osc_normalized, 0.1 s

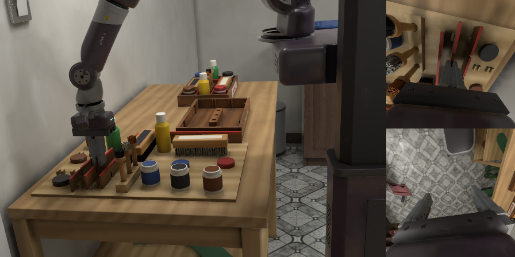R 311 -158 354, 0 0 -100, 0 100 0, 94. L 2 663 55, 0 0 -100, 11 99 0, 4. Base. Camera -994 297 480, 94 11 -33, 9 -99 -8

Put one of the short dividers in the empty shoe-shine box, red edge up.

[0.000, 0.000, 0.000, 0.000, 0.000, 0.000, -1.00, 0.031, -0.023, 0.135, 0.004, 0.001, 0.029, 1.00, 0.000, 0.000, 0.000]
